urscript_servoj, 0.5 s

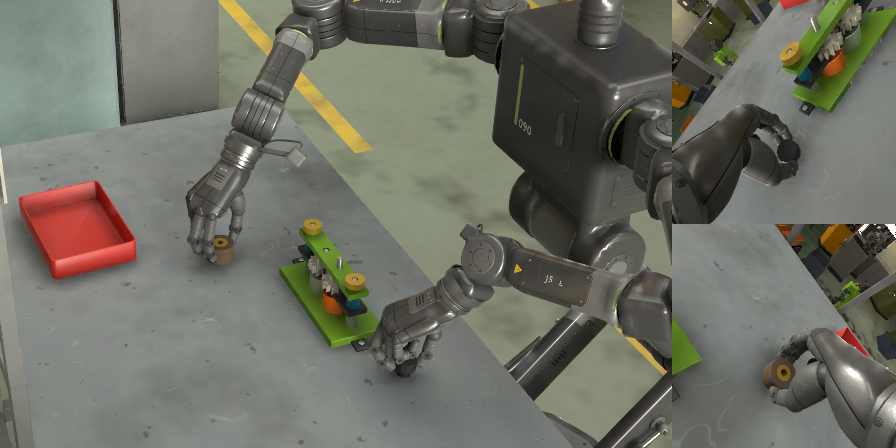R joints 83 48 -93 97 62 -49 34, 549 -183 26, -1 0 -100, 91 42 -1, 38, tips 15 20 124, 24 73 125, 6 73 125, -10 40 64, -21 40 58. L joints 87 63 -103 130 45 -53 56, 404 182 27, 0 0 -100, -90 43 0, 27, tips 15 -23 124, 24 -66 125, 6 -66 125, -10 -40 65, -21 -39 58. Torso joints 285. Base. Camera 1080 1219 1106, -39 -73 -57, -90 43 6
servoj([1.4453, 0.8413, -1.6197, 1.6959, 1.0901, -0.8489, 0.5903]) # right
rq_move(154) # right
set_thumb([0.015, 0.020, 0.124]) # right
set_index([0.024, 0.073, 0.125]) # right
set_middle([0.006, 0.073, 0.125]) # right
set_ring([-0.010, 0.040, 0.064]) # right
set_little([-0.021, 0.040, 0.058]) # right
servoj([1.5120, 1.1000, -1.7994, 2.2604, 0.7867, -0.9259, 0.9832]) # left
rq_move(182) # left
set_thumb([0.015, -0.023, 0.124]) # left
set_index([0.024, -0.066, 0.125]) # left
set_middle([0.006, -0.066, 0.125]) # left
set_ring([-0.010, -0.040, 0.065]) # left
set_little([-0.021, -0.039, 0.058]) # left
set_torso([0.285])
set_base([0.000, 0.000, 0.0000])

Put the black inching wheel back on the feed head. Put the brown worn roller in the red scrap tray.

servoj([1.5430, 0.8329, -1.5588, 1.6381, 1.1989, -0.9614, 0.5398]) # right
rq_move(196) # right
set_thumb([0.019, 0.061, 0.108]) # right
set_index([0.021, 0.051, 0.119]) # right
set_middle([0.005, 0.051, 0.117]) # right
set_ring([-0.010, 0.040, 0.058]) # right
set_little([-0.021, 0.040, 0.053]) # right
servoj([1.6958, 1.0707, -1.6983, 2.2968, 1.0578, -1.0691, 0.9280]) # left
rq_move(226) # left
set_thumb([0.021, -0.065, 0.106]) # left
set_index([0.021, -0.044, 0.117]) # left
set_middle([0.005, -0.046, 0.116]) # left
set_ring([-0.010, -0.040, 0.059]) # left
set_little([-0.021, -0.039, 0.053]) # left
set_torso([0.288])
set_base([0.000, 0.000, -0.0001])
